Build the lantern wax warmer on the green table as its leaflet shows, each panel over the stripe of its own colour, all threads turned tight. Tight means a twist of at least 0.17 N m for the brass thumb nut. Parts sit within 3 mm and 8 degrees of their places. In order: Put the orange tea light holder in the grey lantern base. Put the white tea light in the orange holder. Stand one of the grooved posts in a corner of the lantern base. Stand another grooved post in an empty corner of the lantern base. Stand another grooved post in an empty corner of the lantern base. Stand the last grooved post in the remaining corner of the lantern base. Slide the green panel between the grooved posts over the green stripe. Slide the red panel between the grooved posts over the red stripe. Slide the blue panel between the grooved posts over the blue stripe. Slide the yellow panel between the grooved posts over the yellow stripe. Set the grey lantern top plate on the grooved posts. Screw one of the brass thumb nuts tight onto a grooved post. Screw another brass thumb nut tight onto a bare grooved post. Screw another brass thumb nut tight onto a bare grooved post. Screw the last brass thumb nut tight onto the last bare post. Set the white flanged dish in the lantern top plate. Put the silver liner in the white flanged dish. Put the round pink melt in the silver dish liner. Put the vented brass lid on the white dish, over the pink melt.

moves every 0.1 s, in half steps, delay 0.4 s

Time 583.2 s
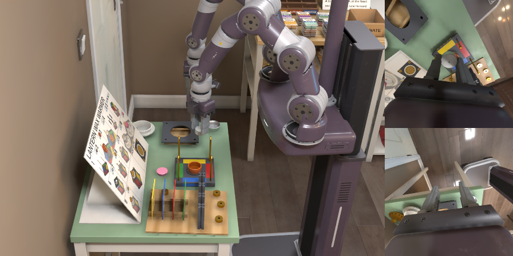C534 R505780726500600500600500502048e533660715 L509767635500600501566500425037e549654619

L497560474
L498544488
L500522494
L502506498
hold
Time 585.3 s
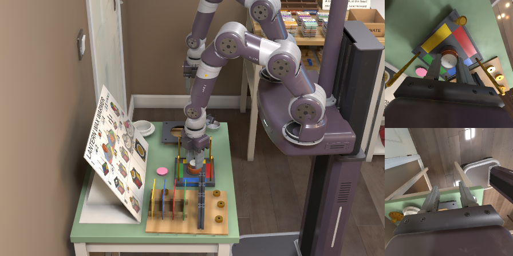C534 R505780726500600500600500502048e533660715 L505793623500600500566500425037e532672616

hold
hold
hold
hold
L502500500500500500510
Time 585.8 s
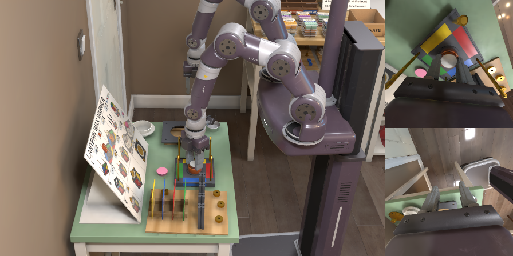C534 R505780726500600500600500502048e533660715 L505793623500600500566500425037e531672616

L502500500500500500505
hold
hold
hold
hold
L502482498500498500500
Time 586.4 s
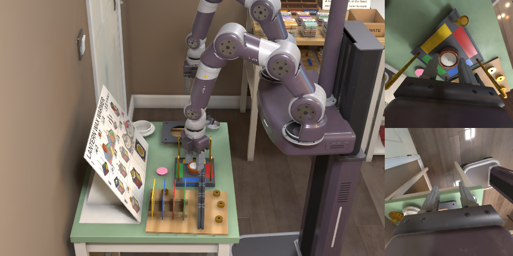C534 R505780726500600500600500502048e533660715 L505793623500600500566500425042e531672616

L502464496500492500500
L505444484500480500500
L509432470500468500492
L512428458500456500500
L512430450500450498500
L514438443500448498500
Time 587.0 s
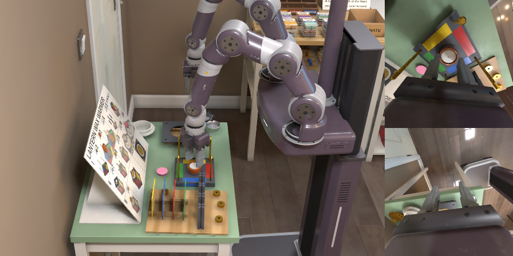C534 R505780726500600500600500502048e533660715 L506787622499600500572500430042e535666614

L514448437500448498500
L517466435498454498500
L517482435498460498500
L514496439498466500500
L512508444498472500500
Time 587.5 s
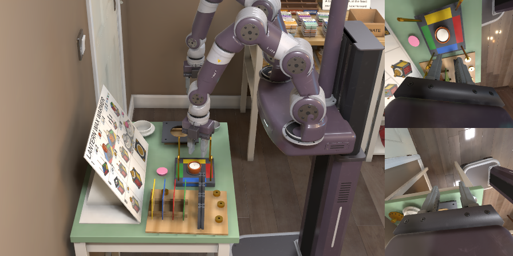C534 R505780726500600500600500502048e533660715 L508771610500600501593501463034e544656606

L510518460498480500500
L509524474498488500500
L506516488
hold
L502498498500500500500
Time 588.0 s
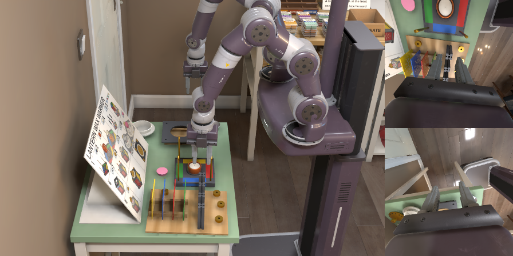C534 R505780726500600500600500502048e533660715 L511770594500600501600500496034e547653596

hold
hold
L500514502
L500530502
L500540502
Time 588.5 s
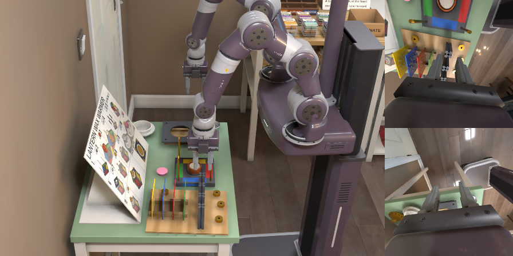C534 R505780726500600500600500502048e533660715 L512772592500600500600500498034e546654596

L500542500
L502536500
L502528500
L502516500
hold
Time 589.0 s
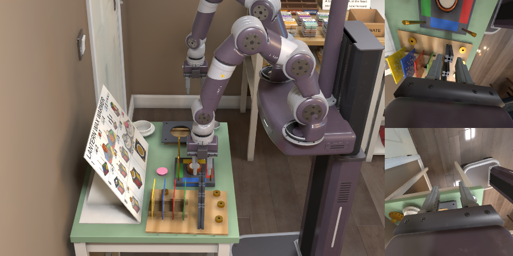C534 R505780726500600500600500502048e533660715 L511780593501600500600499498034e541659595

hold
L502498498500500502476
hold
hold
L502498500
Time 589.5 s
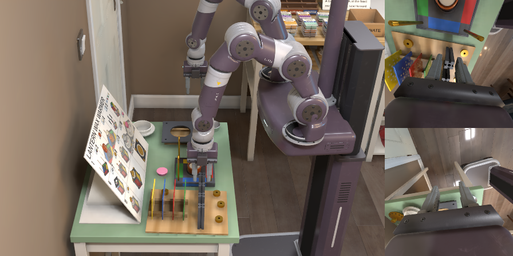C534 R505780726500600500600500502048e533660715 L511784593500600500600500498034e538662595

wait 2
L502482500
L500464500
L496454510
L491450524
L482452543500498498500
L472454561
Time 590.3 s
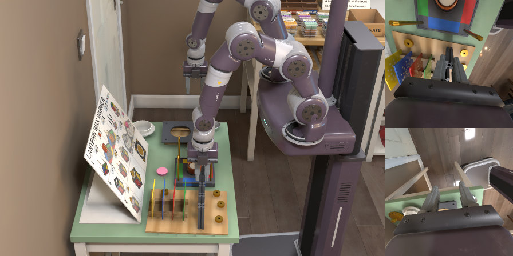C534 R505780726500600500600500502048e533660715 L511783593499600500600501498019e539661595

L465450575
L463446583
L461444587502498500500
L461446587
L461446583
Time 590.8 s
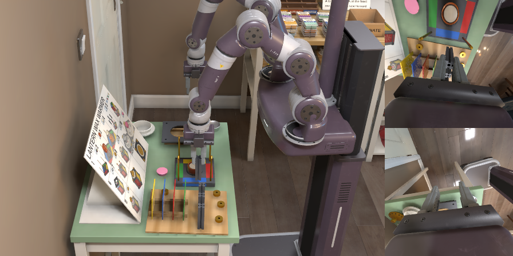C534 R505780726500600500600500502048e533660715 L506769604500600499600500499019e546654603

L465450577502498500500
L471460565
L478476551
L485496533
L493514518
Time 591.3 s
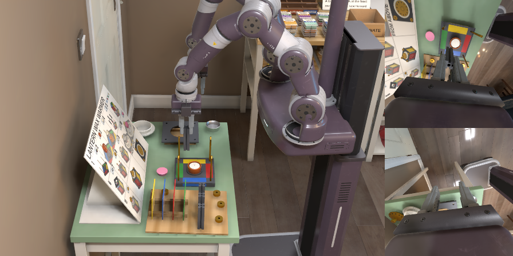C534 R505780726500600500600500502048e533660715 L497756624500600499600500500019e547652611

L498512506
L500504500500500502500
hold
hold
hold
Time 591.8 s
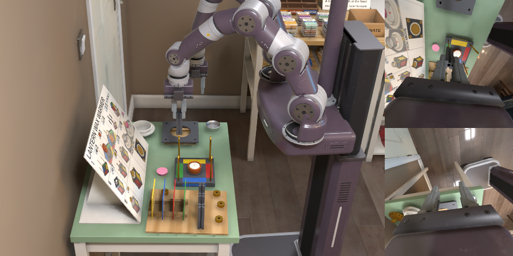C534 R505780726500600500600500502048e533660715 L492753636501600500600499501019e544655617

L502502498
L504506496
L504508496
L502508496
L502508498
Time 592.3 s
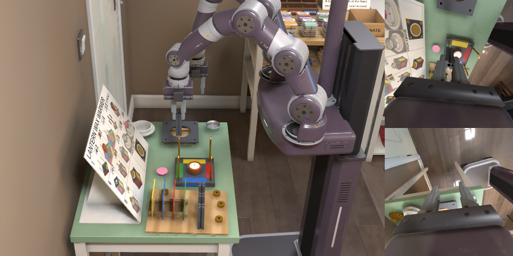C534 R505780726500600500600500502048e533660715 L491753637500600500600500501019e544655617

L502508498
L502508498
L502508498
L502508498
L504508498
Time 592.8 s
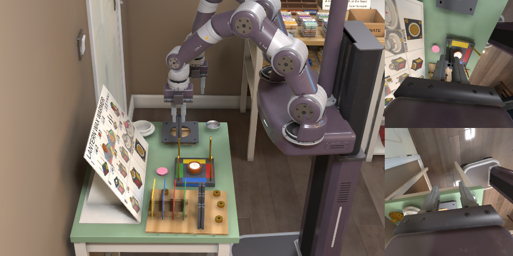C534 R505780726500600500600500502048e533660715 L491756636500600500600500501019e543656618

hold
hold
hold
L502518498
L502540498
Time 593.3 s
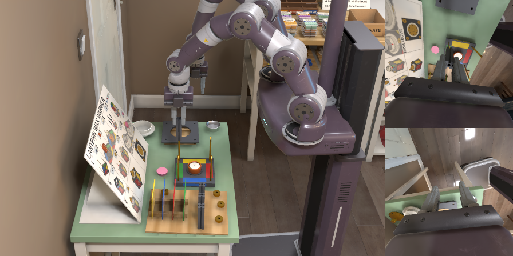C534 R505780726500600500600500502048e533660715 L492758636500600500600500501019e542657618

L502556498
L502564498
L502566498
L502560498
L502546498
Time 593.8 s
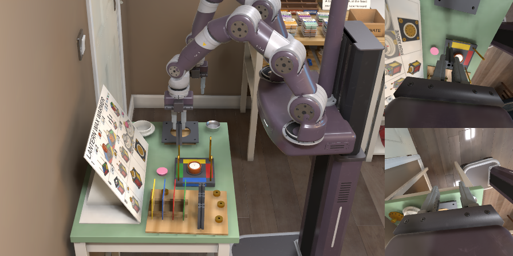C534 R505780726500600500600500502048e533660715 L492764636500600500600500501019e540659619

L502532498
L502516498
hold
hold
L502498498500500500512
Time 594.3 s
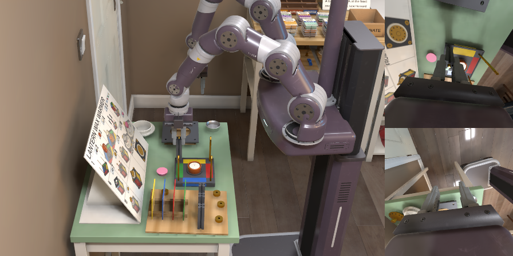C534 R505780726500600500600500502048e533660715 L491780636500600500600500501019e533668621

hold
hold
hold
hold
hold
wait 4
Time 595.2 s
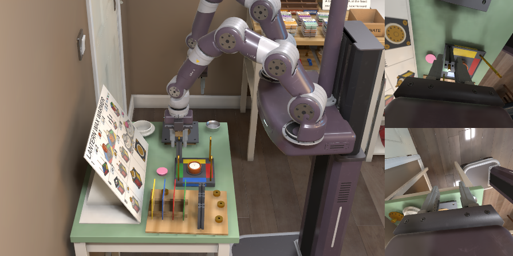C534 R505780726500600500600500502048e533660715 L491781636500600500600500501031e532670621

L502482500
L502462500
L502446498
L504442494
L509454480
L515470463500500500503
L524484439
L531494417500502500500
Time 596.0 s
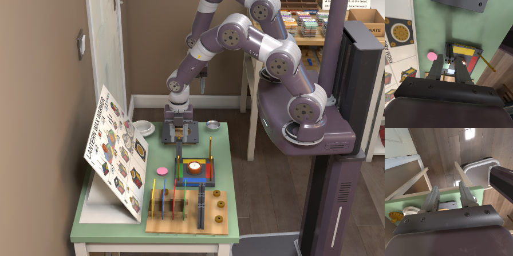C534 R505780726500600500600500502048e533660715 L491773636500600500600500501031e537663620

L538498401
L540498393500502498500
L542498392
L542498392498502500500
L542498394498502500500
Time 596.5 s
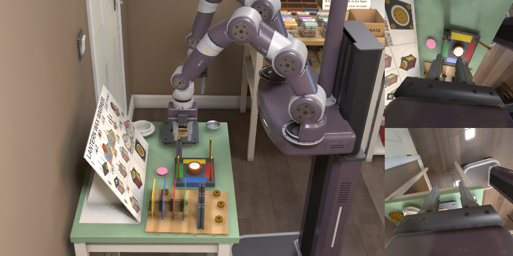C534 R505780726500600500600500502048e533660715 L496768624499600500600501500034e541658613

L538498399
L533502415
L527508435
L518518457
L509524476498502500500
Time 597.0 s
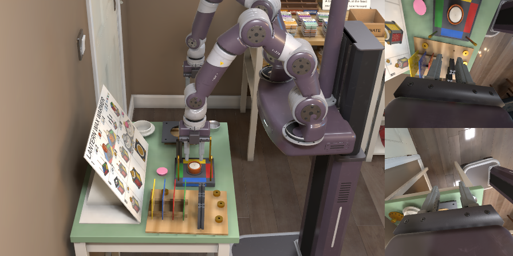C534 R505780726500600500600500502048e533660715 L507767593499600501600501498034e548653595

L504518490
hold
hold
hold
hold
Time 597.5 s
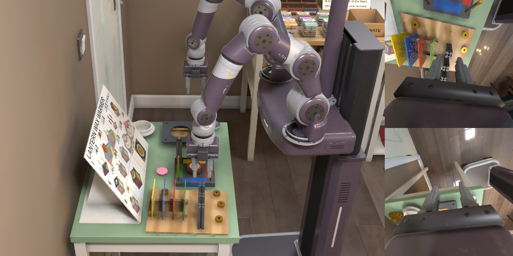C534 R505780726500600500600500502048e533660715 L511771580500600501600500498034e547655589

L500514498
L500530498
L502540500
L502542500500500500500
L504538500
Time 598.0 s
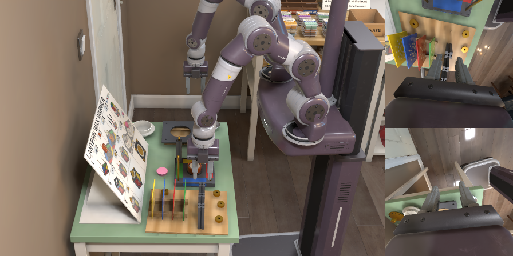C534 R505780726500600500600500502048e533660715 L512772580500600500600500498034e547655589

L502528500
L502514500
L504504500
hold
L502498498500500500476
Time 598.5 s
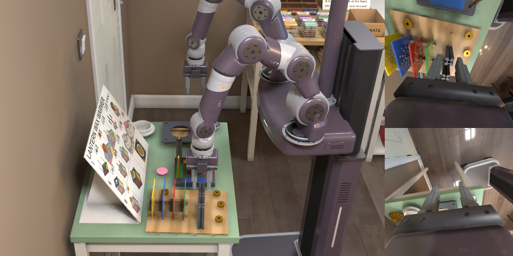C534 R505780726500600500600500502048e533660715 L511782580500600500600500498034e539662587

hold
hold
hold
hold
hold
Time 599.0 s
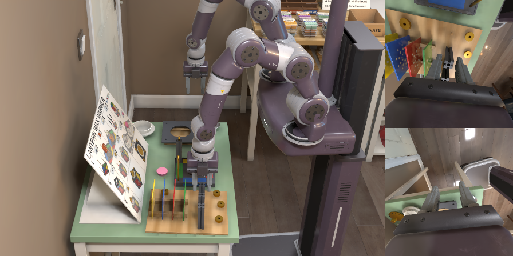C534 R505780726500600500600500502048e533660715 L511784580500600500600500498029e539663587

L502482500
L500464502
L496448510
L485440521
L472434539500498500500
L464430551
L462432553500498500500
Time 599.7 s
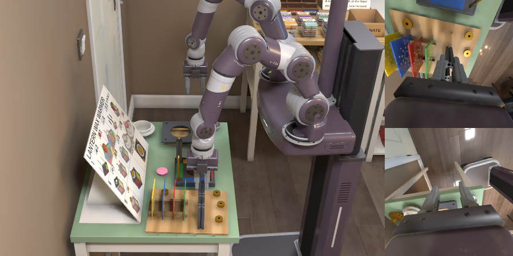C534 R505780726500600500600500502048e533660715 L511779580500600500600500498019e543659589

L466438551
L468446545502498500500
L470450543
L470454543
L470458543500498500500
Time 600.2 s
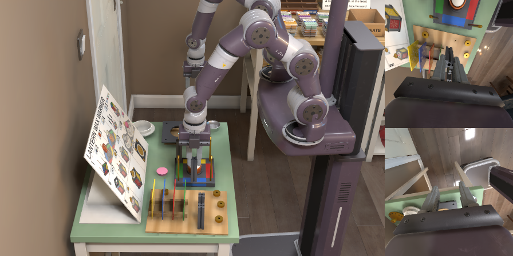C534 R505780726500600500600500502048e533660715 L503762592500600499600500499019e549651597

L472474541
L474492539
L481512527502500500500
L492522512
L500516504
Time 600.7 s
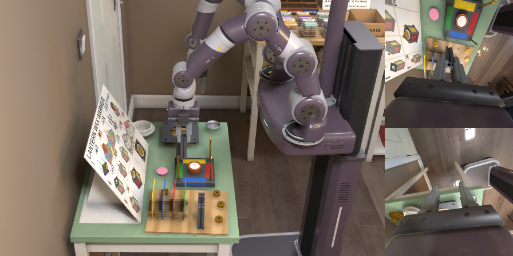C534 R505780726500600500600500502048e533660715 L495749604500600499600500501019e549650602

L502504500
hold
hold
hold
L504502498
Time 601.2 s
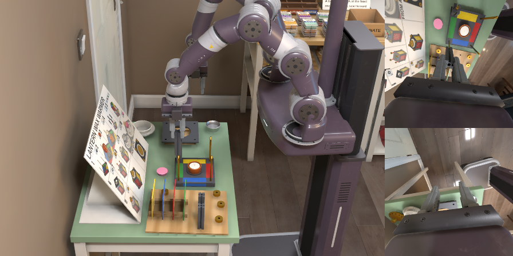C534 R505780726500600500600500502048e533660715 L491753609500600500600500501019e545652604

L506504496
L506506496
L504508498
L502510500
L502508500
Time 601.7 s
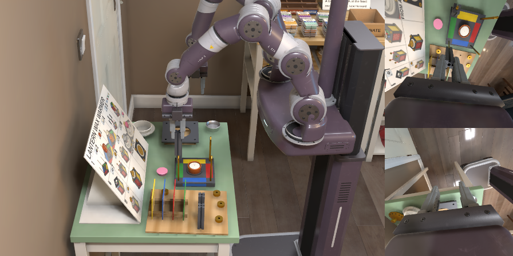C534 R505780726500600500600500502048e533660715 L492753609500600500600500501019e545652604

L502508498
L504508498
L504508498
L502508500
hold
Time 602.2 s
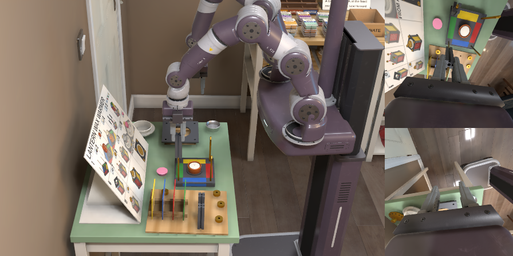C534 R505780726500600500600500502048e533660715 L492756609500600500600500501019e544653604

L502500498
L502498498
hold
L502502500
L502518498
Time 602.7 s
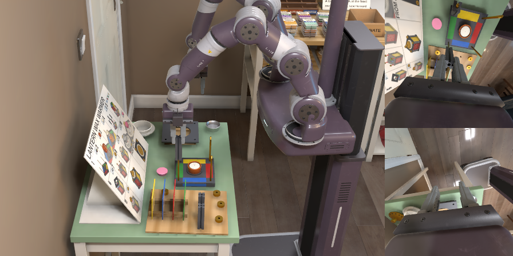C534 R505780726500600500600500502048e533660715 L492758608500600500600500501019e543654604

L502538498
L502556498
L502564498
L502566498
L504562498
L504546498
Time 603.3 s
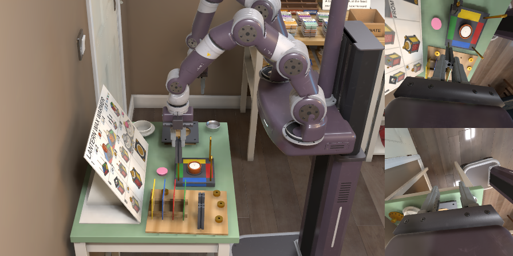C534 R505780726500600500600500502048e533660715 L492764608501600500600499501019e539658604

L502532498
L502514498
hold
hold
L502500498500500500512
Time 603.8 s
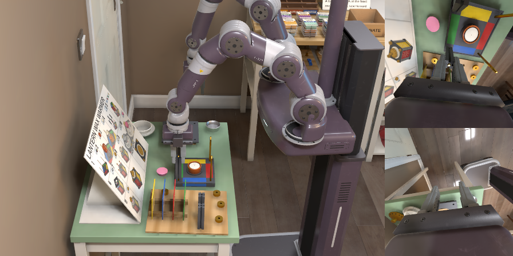C534 R505780726500600500600500502048e533660715 L492780608500600500600500501019e532666605

hold
hold
hold
hold
hold
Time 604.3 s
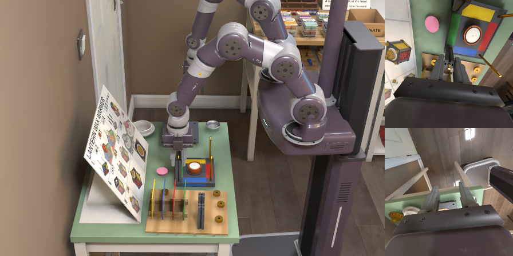C534 R505780726500600500600500502048e533660715 L492781608500600500600500501031e532667605

L502480500
L502462500
L502448500
L504444496
L511454482
L517468467500500500503
L526482445
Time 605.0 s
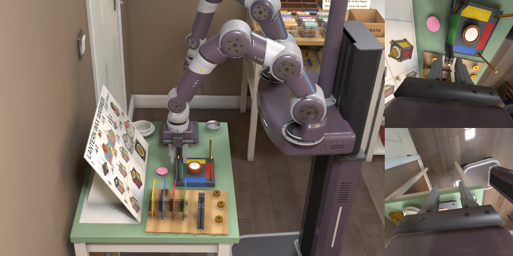C534 R505780726500600500600500502048e533660715 L492774608500600500600500501031e535663605

L535494427500502500500
L543498412
L550500402498502500500
L552500400498502500500
L548500406
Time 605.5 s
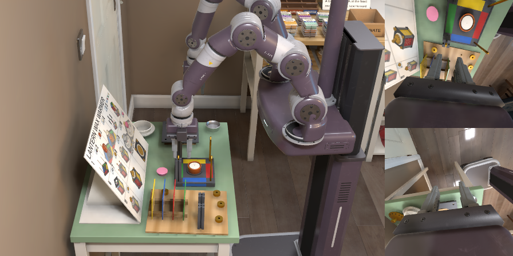C534 R505780726500600500600500502048e533660715 L497767598500600500600500500034e542656599

L539502421498502498500
L530508439498502498500
L520518461
L511526478
L506518492
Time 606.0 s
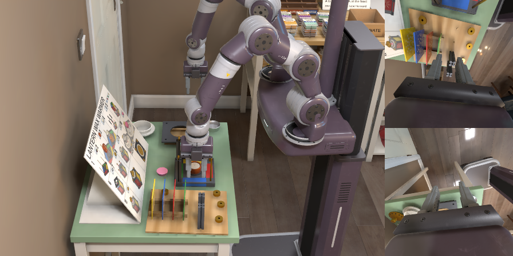C534 R505780726500600500600500502048e533660715 L508767573500600501600501499034e548654586

hold
hold
hold
hold
hold
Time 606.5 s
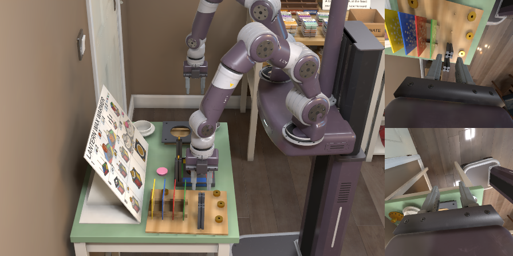C534 R505780726500600500600500502048e533660715 L511772568500600500600500498034e547656582

L502514498
L502530498500502500500
L502540498
L502542500
L502538500500500502500
L502530500
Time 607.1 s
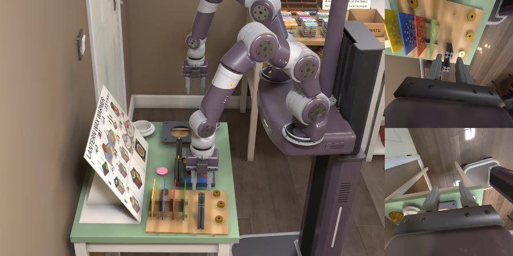C534 R505780726500600500600500502048e533660715 L511774568500600500600500498034e545658581

L502514500
L502504500
hold
L502498500500500500476
hold
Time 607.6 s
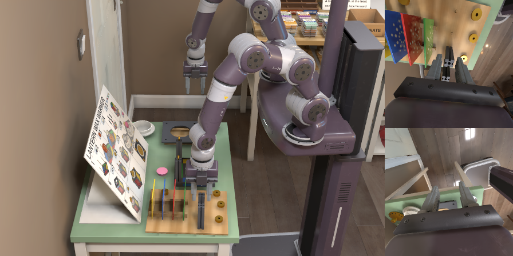C534 R505780726500600500600500502048e533660715 L511784567500600500600500497034e540664579

hold
hold
hold
hold
hold
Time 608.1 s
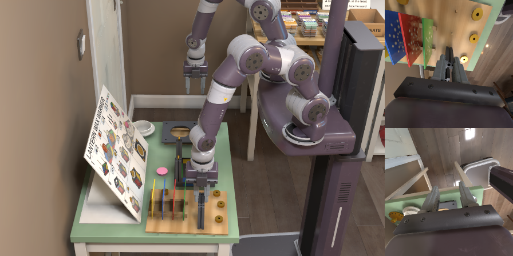C534 R505780726500600500600500502048e533660715 L511784567500600500600500497019e540664579

L502478500
L502458504
L505446518
L507442538
L508436562
L511430582502498500500
L512426593
L512424599
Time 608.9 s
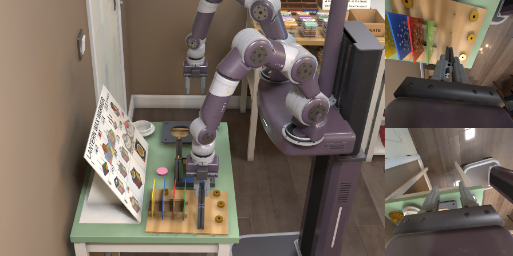C534 R505780726500600500600500502048e533660715 L511777569500600500600500497019e544659582

L512426599502498498500
L512430599
L512440601
L512452605
L514476611502498498500
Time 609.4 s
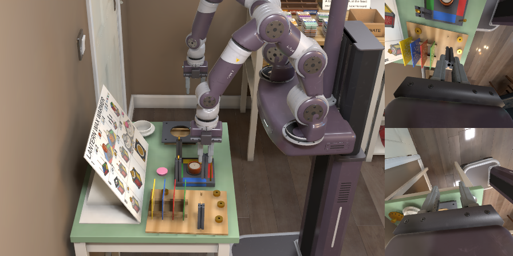C534 R505780726500600500600500502048e533660715 L514756593499600499600501499019e561645599

L514500615
L512516601
L511522578
L508530548
L505532524
